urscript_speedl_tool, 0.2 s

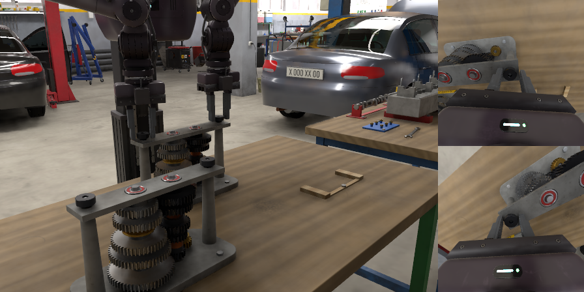R -185 245 929, 0 100 0, 95 0 31, 35. L -3 243 1104, 0 100 0, 84 0 54, 37. Base. Camera 439, 0 29 96, 100 1 0

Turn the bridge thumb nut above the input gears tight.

speedl(in_tool([0.000, 0.000, 0.000, 0.00, 0.00, 0.00]), a=5) # right
rq_move(164) # right
speedl(in_tool([0.000, 0.000, 0.000, -0.01, 0.00, -0.02]), a=5) # left
rq_move(158) # left
set_base([0.000, 0.000, 0.00])
